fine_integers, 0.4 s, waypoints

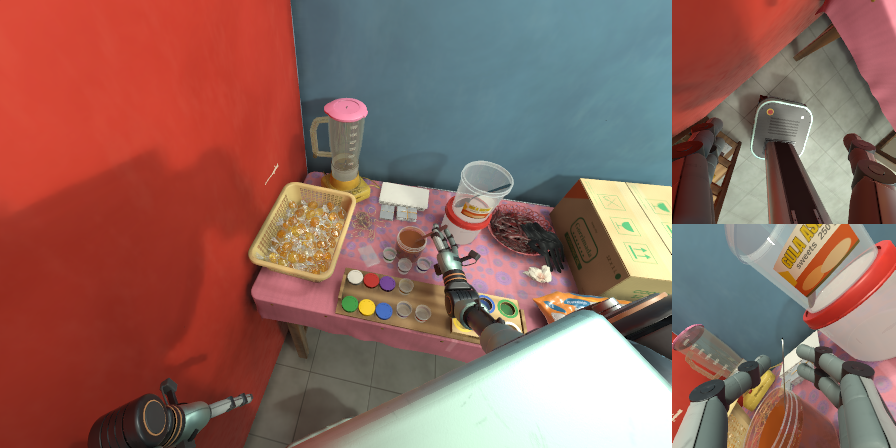R 517 -531 121, 94 -34 0, -24 -65 -72, 27, tips 0 -23 146, 12 21 147, -12 22 147. L 272 179 130, 6 -19 -98, 17 -97 19, 126, tips 0 75 145, 12 -74 147, -12 -74 147. Base. Camera 122 -29 863, 57 -23 -79, -37 -93 0
51740,-53097,12096,-16920,11054,-19688,2747,0,-2297,14553,1151,2147,14667,-1152,2172,14652,27238,17890,13004,29383,2614,643,12610,0,7514,14544,1151,-7408,14653,-1152,-7408,14653,0,0,0

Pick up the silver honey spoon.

51759,-53113,12065,-16936,11060,-19684,1675,0,-1797,14553,1151,1647,14668,-1151,1672,14652,27267,17891,12996,29380,2612,646,12610,0,7516,14543,1151,-7409,14653,-1151,-7409,14653,5,-10,1
